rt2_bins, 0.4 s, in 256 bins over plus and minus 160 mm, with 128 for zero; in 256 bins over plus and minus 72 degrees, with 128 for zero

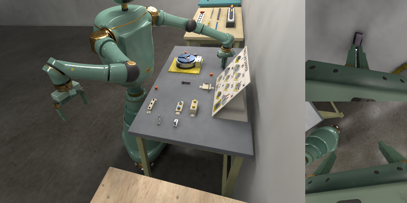R 162 -579 274, 0 0 -100, 0 -100 0, 110. L 520 507 28, 0 0 -100, -80 -60 0, 5. Base. Camera 847 -892 805, -48 61 -63, 83 54 -10

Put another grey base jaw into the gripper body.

0 128 128 128 128 128 128 0 127 127 152 128 128 126 255 128 128 128
